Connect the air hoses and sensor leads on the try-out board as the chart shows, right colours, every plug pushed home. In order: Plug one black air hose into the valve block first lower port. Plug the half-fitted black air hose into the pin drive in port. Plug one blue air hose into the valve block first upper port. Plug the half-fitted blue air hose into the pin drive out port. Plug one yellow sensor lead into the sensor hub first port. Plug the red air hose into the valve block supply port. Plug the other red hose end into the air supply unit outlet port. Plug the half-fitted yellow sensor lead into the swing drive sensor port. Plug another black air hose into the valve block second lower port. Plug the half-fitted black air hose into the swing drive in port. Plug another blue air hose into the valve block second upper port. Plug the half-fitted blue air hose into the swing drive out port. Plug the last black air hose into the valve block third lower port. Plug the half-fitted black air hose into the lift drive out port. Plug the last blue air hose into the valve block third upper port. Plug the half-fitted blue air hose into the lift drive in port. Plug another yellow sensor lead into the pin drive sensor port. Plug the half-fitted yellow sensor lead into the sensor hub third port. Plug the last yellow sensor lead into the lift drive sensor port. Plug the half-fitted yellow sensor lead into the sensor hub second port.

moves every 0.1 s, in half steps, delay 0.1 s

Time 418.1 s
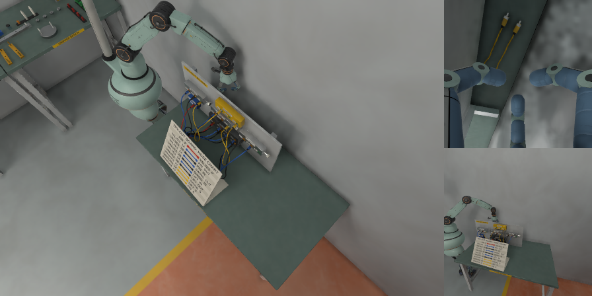C565 R502823492504600503584495554032t500476633i520512632m479512633e428721520

R500608500
R500608500
R500608500
R500604500
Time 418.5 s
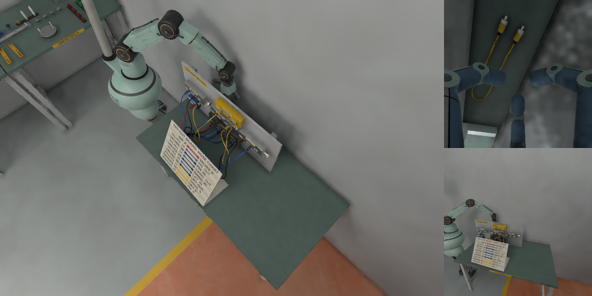C565 R502847492504600503584495554032t500476633i520512632m479512633e436732517

R500596500
R500584500
R500572500
R500558500
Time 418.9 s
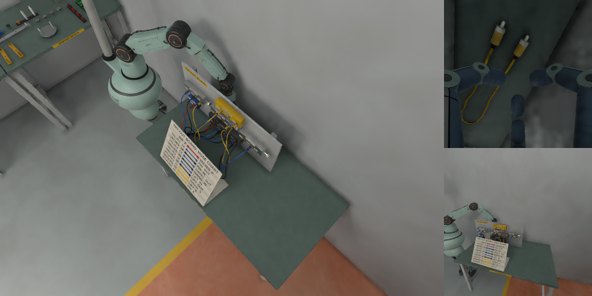C565 R502867492504600503584495554032t500476633i520512632m479512633e442744515

R497542505
R493526511
R494512509
R497504505500498500500
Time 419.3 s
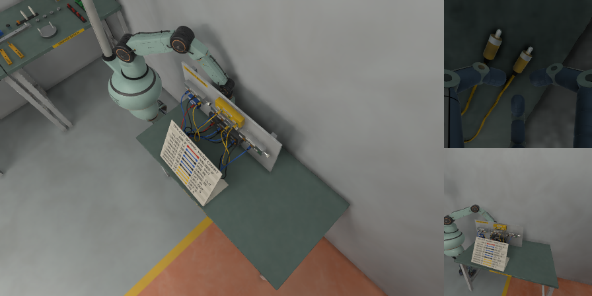C565 R501875494505600503584495554032t500476633i520512632m479512633e443748515

hold
hold
R505508497
R507516496
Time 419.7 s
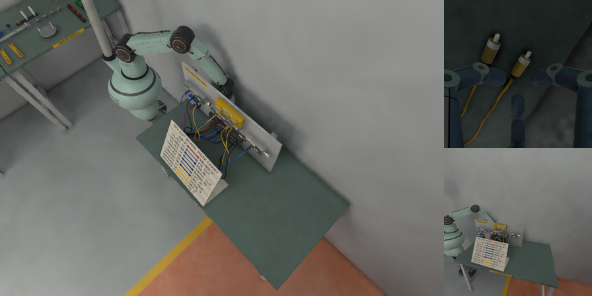C565 R501875494505600503584495555032t500476633i520512632m479512633e444748515

R505520497
R502520499
R502518501
R500518500
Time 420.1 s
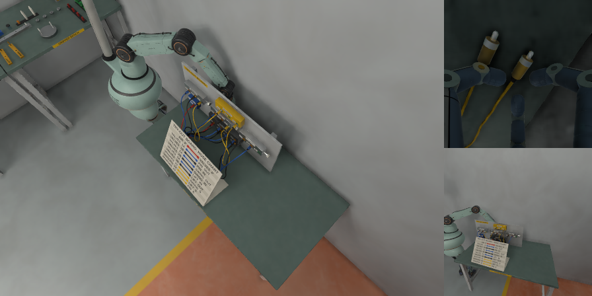C565 R502880493504600503584495555032t500476633i520512632m479512633e445752514

R500514500
R499512502
Rt500505501i496497500m505497500
R497510503
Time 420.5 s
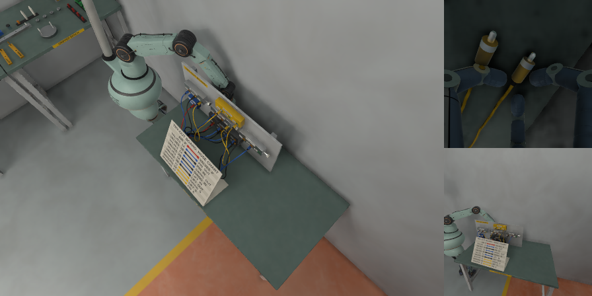C565 R502881493504600502583496555029t500478632i520512632m480511633e445754514

Rt500504501
Rt500503501i496498500m505497500
R500502500i496498500m505497500
Rt500498501i496498500
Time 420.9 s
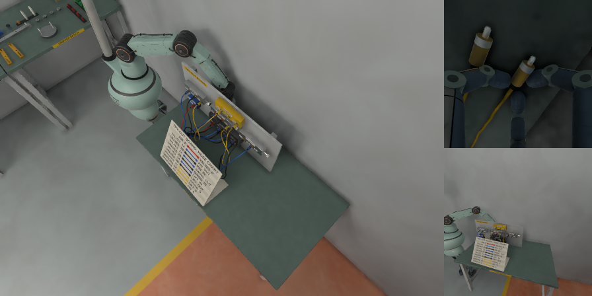C565 R502882493504600503584495555019t500483632i516509633m485508633e445754514

Ri500500499m505497500
Ri501500500m505497500
Rm505497500
Rt500498501i501500500m505497500
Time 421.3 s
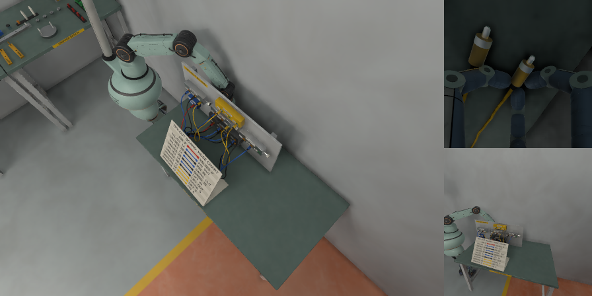C565 R502882493504600503584495555015t500482632i515509633m491505633e445754514

Rm505497500
Rm505497500
Rm505498500
Rt500500501i499500500m501500500
